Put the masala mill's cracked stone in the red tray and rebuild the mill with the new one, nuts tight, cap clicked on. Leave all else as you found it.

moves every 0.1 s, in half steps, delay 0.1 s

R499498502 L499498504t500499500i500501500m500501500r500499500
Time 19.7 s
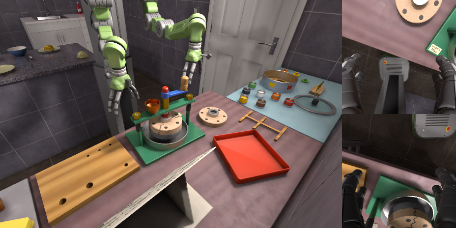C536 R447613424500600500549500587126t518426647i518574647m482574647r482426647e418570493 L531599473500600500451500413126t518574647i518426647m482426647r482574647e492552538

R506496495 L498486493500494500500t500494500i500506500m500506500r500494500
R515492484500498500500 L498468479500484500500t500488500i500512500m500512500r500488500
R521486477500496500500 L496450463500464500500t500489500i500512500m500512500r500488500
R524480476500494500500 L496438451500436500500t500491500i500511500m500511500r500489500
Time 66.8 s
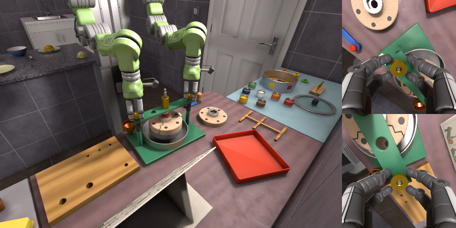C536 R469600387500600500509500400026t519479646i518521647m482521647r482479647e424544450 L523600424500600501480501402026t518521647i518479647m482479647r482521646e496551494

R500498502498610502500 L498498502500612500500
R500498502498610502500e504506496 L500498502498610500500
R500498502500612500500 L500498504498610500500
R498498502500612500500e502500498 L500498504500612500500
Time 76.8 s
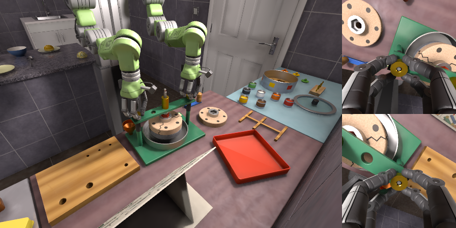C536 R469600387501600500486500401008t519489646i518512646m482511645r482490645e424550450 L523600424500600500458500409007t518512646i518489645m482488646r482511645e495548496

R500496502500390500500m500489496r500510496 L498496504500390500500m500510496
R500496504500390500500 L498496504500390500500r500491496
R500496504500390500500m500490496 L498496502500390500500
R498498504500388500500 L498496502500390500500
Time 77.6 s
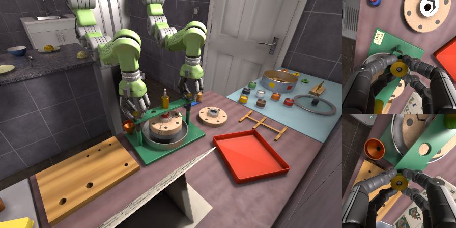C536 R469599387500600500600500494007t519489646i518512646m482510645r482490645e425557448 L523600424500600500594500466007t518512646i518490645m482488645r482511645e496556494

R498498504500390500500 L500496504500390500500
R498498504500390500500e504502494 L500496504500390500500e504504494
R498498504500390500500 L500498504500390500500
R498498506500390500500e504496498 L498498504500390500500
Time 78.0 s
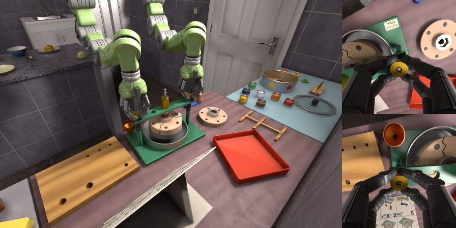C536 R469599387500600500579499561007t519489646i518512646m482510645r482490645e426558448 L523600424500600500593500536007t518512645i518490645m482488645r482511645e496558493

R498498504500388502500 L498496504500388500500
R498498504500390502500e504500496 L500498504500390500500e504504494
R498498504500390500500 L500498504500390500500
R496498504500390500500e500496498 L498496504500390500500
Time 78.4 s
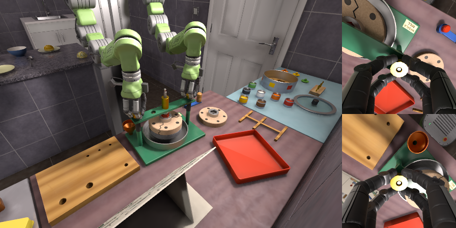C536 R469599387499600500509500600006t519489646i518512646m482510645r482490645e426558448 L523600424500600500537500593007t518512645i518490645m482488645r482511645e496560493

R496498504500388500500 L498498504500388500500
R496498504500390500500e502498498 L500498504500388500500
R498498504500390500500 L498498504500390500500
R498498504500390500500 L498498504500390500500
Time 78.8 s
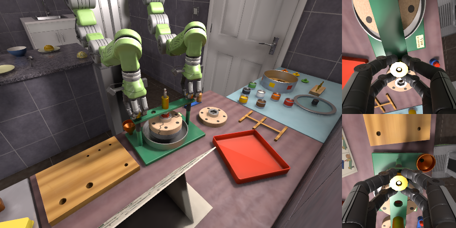C536 R469599387500600500433500574006t519489646i518511646m482510645r482490645e426558448 L523600424500600500456500590007t518512645i518490645m482489645r482511645e497562492

R498498502500396500500 L498496504500398500500
R498494502500436500500 L498492504500436500500
R498490502500476500500 L498490504
R498490502t499506497i500491496m500493497r500508496 L498488504498496500500
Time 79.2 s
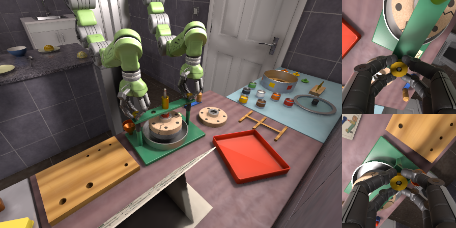C536 R469599387499600500403499523006t519489646i518512646m482510645r482490645e426561447 L523600424499600501413499550007t518512645i518490645m482488645r482511645e497564491

Rt499507497i500489496m500491496r500510496
hold
R498490504
hold
Ri500489495 L498490504500502498500i500510496
R498490504498506500500t499504498i500493497m500495498r500505497 L498490504500506498500t500497499i500506498m500505498r500495498
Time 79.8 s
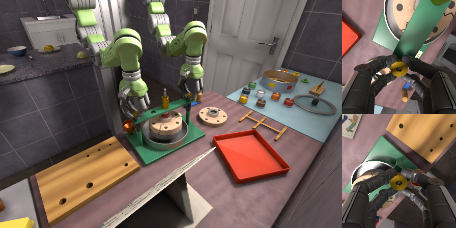C536 R469599387499600500403499523007t519489646i518512646m482510645r482490646e426560447 L523599424499600500413499550007t518512646i518490645m482488645r482511645e497564492

R498490504498512500500t499496500i500502499m500504500r500497500 L498490504500512500500t500503500i500497500m500497500r500503500
R498492502500514500500t499491500i500508500m500510501r500491501 L498490504500514500500t500508501i500491501m500492501r500508501
R498492502500520498500t500492500i500509500m500510501r500490501 L498492504498520500500t500508501i500490501m500491501r500509501
R498494504500554500500t500494500i500509501m500509501r500490501 L498496504500554500500r500508501
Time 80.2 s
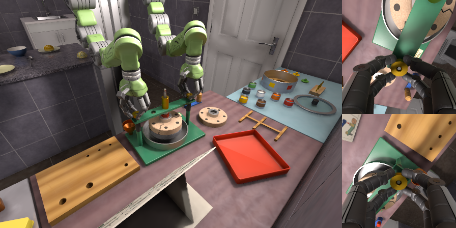C536 R469598387500600500405500531017t518483646i518516646m482516646r482485646e426559447 L523598423500600500418500557017t518518646i518484646m482484646r482516646e497563491

R498502504500592500500t500498500i500504500m500504500r500495500 L500502506502590500500t500502500i500496500m500497500r500504500
R502502502500608500500i500501500m500501500r500499500 L500500504500608500500i500499500r500501500
R500500502500610500500 L500500504500612500500r500499500
R500498504500610500500r500501500 L500500504500610500500
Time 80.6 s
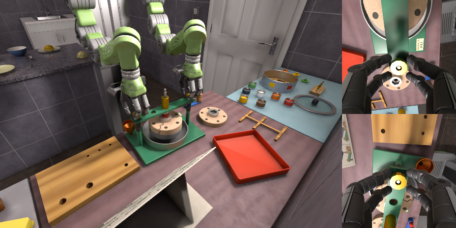C536 R469598387500600500436500577026t518479646i518521646m482521646r482478647e426557448 L523598424500600500461500592026t518521647i518479647m482479647r482522647e497562492

R498498504500612500500 L498500504500612500500
R498498504500612500500 L498498504500612500500
R498498504500612500500 L498498504500610500500
R500498504500610500500 L500498502500610500500
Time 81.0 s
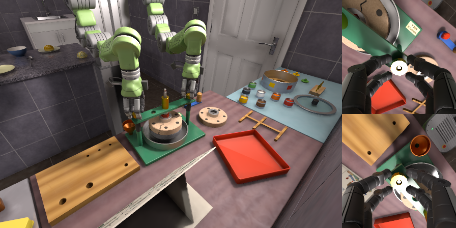C536 R469598387500600500514500599026t518479646i518521646m482521646r482479647e425552449 L523599424500600500542500591026t518521646i518479647m482479646r482521647e496559493

R500498502500610500500 L500498502500612500500
R500498502500612500500 L500498504500612500500
R500498502500612500500 L500498504500612500500
R500498504500612500500e502486498 L498498504500612500500
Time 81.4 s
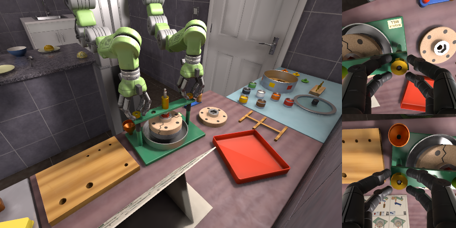C536 R469598387500600500588500547026t518479646i518521646m482521646r482479647e424546450 L523599424500600500598500520026t518521646i518479647m482479646r482521647e496555493

R498498504500610500500 L498498502500610500500
R498498504500610500500 L498498502500610498500
R498500502500612500500e502504496 L498500504500610500500
R500496502500612500500 L500496504498612500500
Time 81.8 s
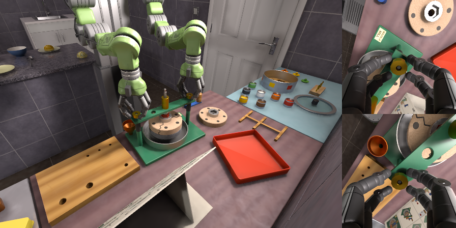C536 R468598387500600500597500477026t518479646i518521646m482521646r482479647e424543450 L523599424500600501587500450026t518521646i518479647m482479646r482521647e496552494

R500498502500610500500e502508496 L502498504498612500500
R500496504500610500500 L500498504500610500500
R500500504500612500500e502502498 L500498502500610500500
R500498502500612500500 L498498502500612500500
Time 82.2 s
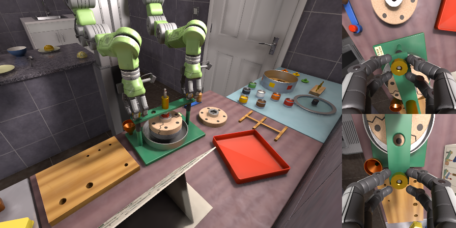C536 R469598387501600500539500408026t518479646i518521646m482521646r482479647e424544450 L523598424500600500511500401026t518521646i518479647m482479646r482521647e495548495

R498498504500612500500e502506498 L498498504500612500500
R498496504498612500500e502508498 L498498504498612500500
R500500504500612500500 L500498504498612500500
R500498502500612500500e504502496 L500498504500612500500
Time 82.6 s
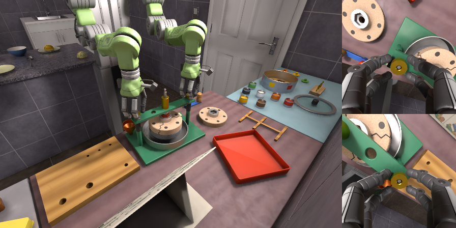C536 R469598387500600500458500409026t518479646i518521646m482521646r482479647e424544450 L523598424500600500434500425026t518521646i518479647m482479646r482521647e495544496

R498500502500610502500e504510496 L500500502500610500500e502492496
R500498502500612502500 L500498502500610500500
R500498502500604500500e502492498 L500498502500604500500
R500498504498566500500 L498498504500566500500
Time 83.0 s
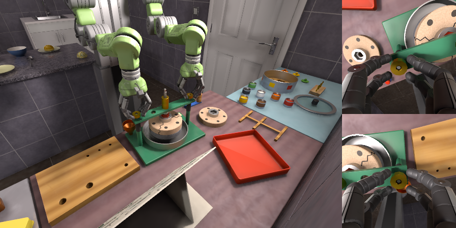C536 R469598387500600500405500470026t518479646i518521646m482521646r482479647e424544450 L523599424500600500400500498026t518521646i518479647m482479646r482521647e495541496

R498498504
L498500504500504500500
L500498502
hold
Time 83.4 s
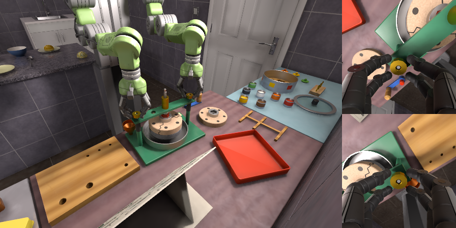C536 R469598387500600500401499488026t518479646i518521646m482521646r482479647e424544450 L523598424500600500402500518026t518521646i518479647m482479646r482521647e495540496

Rt500502500i500498500m500498500r500503500 L500498502500498500500t500498500i500503500m500502500r500497500
R500500502500494498500t500508500i500493500m500492500r500508500 L500500504500492500500t500492500i500505500m500508500r500495500
R498502502502488498500t500501500i500499500m500498500r500502500 L500502504498488500500t500490500i500505500m500510500r500495500
R498502502502486500500t500504499i500493498m500493498r500507498 L500504504498486500500t500495500i500505500m500505500r500495500
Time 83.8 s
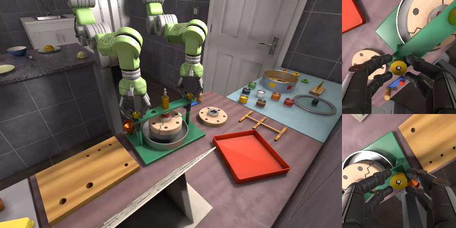C536 R469598387500600500401500487022t518482646i518519646m482519646r482482647e424544450 L523598424500600500401500516021t518518647i518481647m482481646r482519647e495540496

R500502504500486500500t500503500i500497500m500497500r500504500 L500504504500486500500t500497500i500505500m500504500r500495500
R500502504500486500500m500496501 L500502502500486500500t500499500i500501500m500502500r500499500
R500500502500480500500t500498501i500498501r500503501 L500502502500480500500t500495498i500505498m500507498r500495498
R498500502500446500500i500496500m500497500 L498502504500446500500t500492497i500509496m500511496r500491496
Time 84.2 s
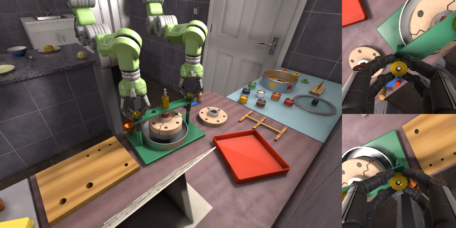C536 R469599387500600500403500476013t518486646i518515646m482514646r482486647e424545450 L523599424500600499400500505011t518513647i518486647m482486647r482514647e495542496

R498500502500410500500t500502499i500498499m500497498r500504498 L498500504500410500500t500490496i500512495m500513494r500488495
R500500502500394500500t500507498i500493497m500492496r500509496 L498500502500392500500
R500500504500390500500t500511496i500489495m500489495r500513494e504526494 L500500502500390500500i500510496e502508496
R500498504500390498500i500488495m500489495 L500500502500390500500m500512495
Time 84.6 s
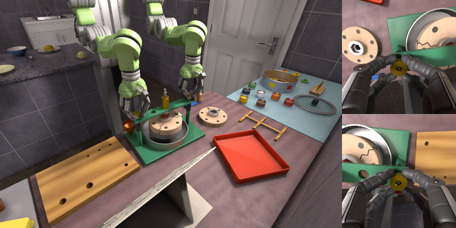C536 R469599387500600501431500428012t518485646i518513646m482511646r482488646e424547449 L523599424500600500413500450007t519511646i518488645m482488646r482511646e495545496

R500498502500390500500m500489495 L500498502500390500500
R498498502500390500500i500488495 L500500502500390500500
R500498502500388500500i500490496m500490496r500511495 L500500504500388500500
R500498502500390500500 L500500504500390500500
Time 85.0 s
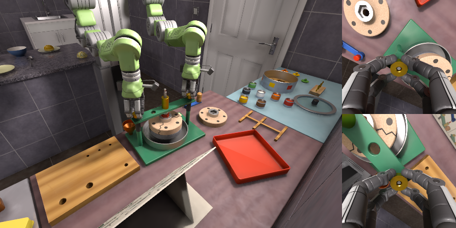C536 R469599387500600500506500400008t519488646i518512645m482510645r482490645e425552449 L523599424500600500477500403006t519511646i518489645m482488646r482511645e495548495

R500498502500390500500 L500500502500390500500
R498498504500390500500 L498500502500388500500
R500498504500390500500 L498500504500390500500
R500498502500388500500 L500500504500390500500
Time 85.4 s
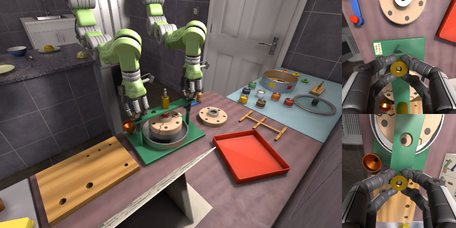C536 R469599387500600500584500445008t519488645i518512645m482510645r482490645e425556448 L523599424501600500565500424006t519511646i518489645m482489646r482511645e495553494

R498498504500388500500 L500500504500390500500
R498498504500390500500 L500500502500388500500
R500498504500390500500e504500496 L498500502500390502500
R500498504500390500500 L498500504500390502500
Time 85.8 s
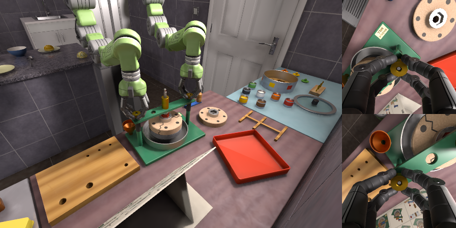C536 R469599387500600500597500525008t519488645i518512645m482510645r482490645e426558448 L523599424500600501600500496006t519511646i518489645m482489646r482511645e496556493

R498498504500390500500e502498496 L500500504500390500500e504506496
R498498504500390500500 L500500504500390500500
R498498504500390500500e502496498 L498500504500390500500
R498498504500390500500 L500500504500388500500
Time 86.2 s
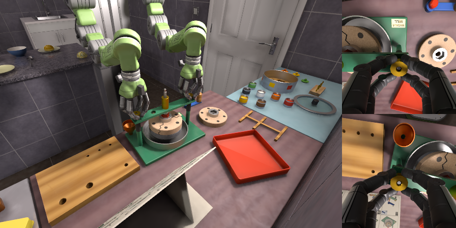C536 R469599387500600500557500582008t519488645i518512645m482510645r482490645e426559448 L523599424500600500578500562006t519511646i518489645m482489646r482511645e496557493

R498498504500390500500 L498500504500388500500
R498498502500388500500e502494500 L498500504500390500500
R498498502500390500500 L498500502500390500500
R498498504498390500500e502500498 L500500504500390500500e502506498
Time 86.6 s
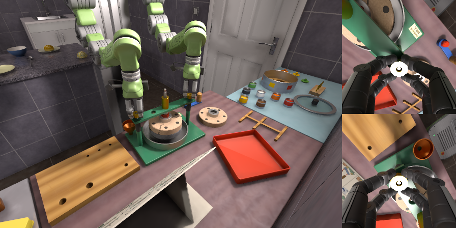C536 R469599387500600500468500595008t519488645i518512645m482510645r482490645e426558448 L523599424500600500496500600006t519511646i518489645m482489646r482511645e497561492

R498498502498390500500 L500500504500390500500
R498498502500388500500 L500500504500390500500
R498498502500396500500 L498498502500398500500
R498494502500436500500 L498494502500436500500
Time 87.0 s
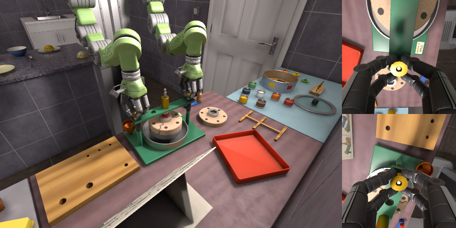C536 R469599387500600500409500541008t519488645i518512645m482510645r482490645e426561447 L523599424499600500425500566006t519511646i518489645m482489646r482511645e497562492

R498490502500476500500 L498490502500476498500
R498490502 Lt499494497i500507497m500510496r500493497
Rt500506498i500492497m500492497r500508497 L498494504t499495498i500505498m500508497r500495498
Rt500504499i500494498m500494498r500506498
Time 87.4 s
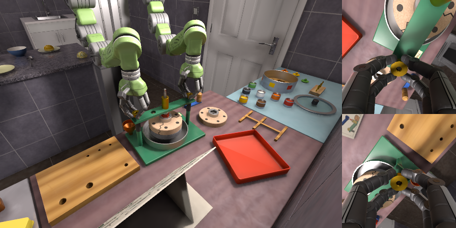C536 R469598387500600500403500523008t519488645i518512645m482510645r482490645e426560447 L523598424500600500413500550007t519511646i518489645m482489646r482512646e497562492

hold
R498496502r500507497 L500496502
R498484502 L500486502
R500470502 L500472504
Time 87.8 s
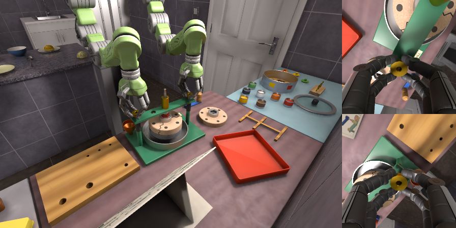C536 R469598387500600500403500523009t519487646i518512646m482510645r482490646e426559447 L523598424500600500413500550007t519511646i518488645m482488646r482512646e497562491

R504454496500502500500t499506498i500492497m500492497r500509497 L498458506
R509448487500504500500t499505498i500493497m500493497r500507497 L495452512
R518460473500510500500 L490456525500504500500
R524484462500516500500 L484472535500508502500i500506497r500493497
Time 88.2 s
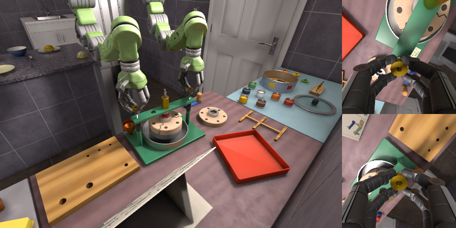C536 R470590385500600500403500524009t519487646i518512646m482510645r482490646e428553445 L523591424500600500413500550007t519511646i518488645m482488646r482512646e497556492

R525516456498524500500r500508497 L479498541500510502500t500493497i500508497m500510496r500492497e484492539
R525542456498530500500t500506497i500492496m500491496r500509496 L477526548500514500500t500492497i500509496m500511495r500490496e479510549
R522556461498534498500t500507497i500490496m500490496r500510496e513510479 L473552550500522500500i500510496m500512495e477532552
R518560467498536498500t500508497m500489496r500511495e513512477 L471568548500526500500e488522527
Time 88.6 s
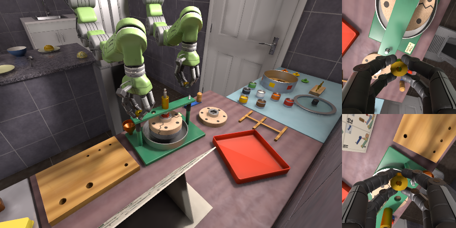C536 R475592376499600501408499540009t519487646i518512645m482510645r482490646e433551436 L519590432500600499418500557007t519511646i518488645m482489646r482512646e493554501

R516564471498538500500 L473578546500530500500
R514566473498538500500m500490496 L475584542500530500500i500509496
R513568477496538498500 L482582533500528500500
R511572481496536498500 L489578523500526500500
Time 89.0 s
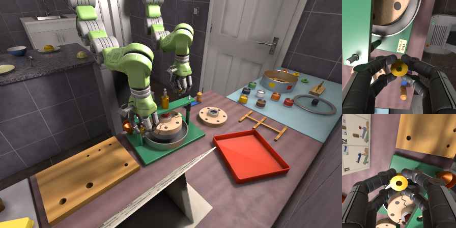C536 R479606368499600501423499563008t519488646i518512645m482510645r482490645e436553431 L513607442500600500432500573006t519511646i518489645m482489646r482512646e488564512

R505574492498534500500 L497576510500522500500
R500574502498532500500 L502576500500520502500
R495578512498526498500e500510502 L506574496500514500500e504540494
R491578519498520498500 L506568498500510500500
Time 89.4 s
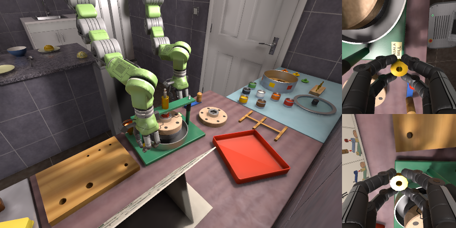C536 R480622366499600501441499581008t519488646i518512645m482510645r482490645e437555429 L512624444499600500445500584006t519511646i518489645m482489646r482512646e486572516

R493562516498512500500 L504548500
R497540510 L500528502
R500522504 L500518502
R498516504t499505498i500492497m500492497r500509497 L500514504
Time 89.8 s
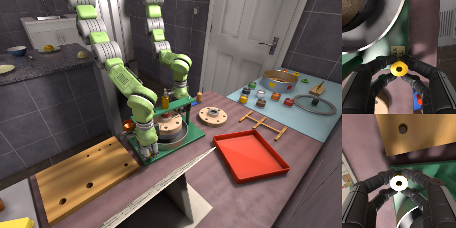C536 R479636368500600500449499586008t519488646i518512645m482510645r482490645e437557430 L513636443499600501449499586006t519511646i518489645m482489646r482512646e487577516

Rt499504499i500494498m500494498r500507498 L500508502
R500500502
Rt500504498r500507497
hold
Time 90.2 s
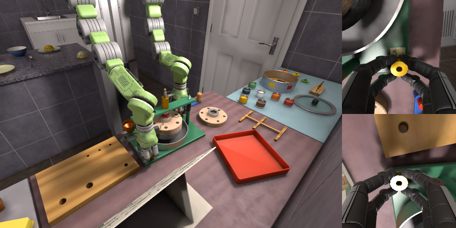C536 R479638368500600500449500586009t519488646i518512646m482510646r482490646e437557430 L513638443499600500449499586006t519511646i518489645m482489646r482512646e487578516

Rt500496499i500502499e498510502
Rt499497499r500506498
Rt499497499i500502500
Rt499496499i500502499
